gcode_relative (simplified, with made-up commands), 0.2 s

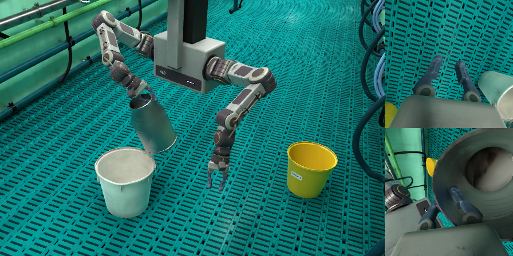R 309 55 519, -37 67 -64, 59 -37 -72, 3. L 427 451 357, 38 13 -91, 33 -95 0, 25. Base. Camera 1380 986 1286, -70 -48 -53, -59 81 5

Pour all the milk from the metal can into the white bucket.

T1 G91 G1 X6.8 Y0.6 Z0.1 A2.8 B4.6 C-1.7 S0.0
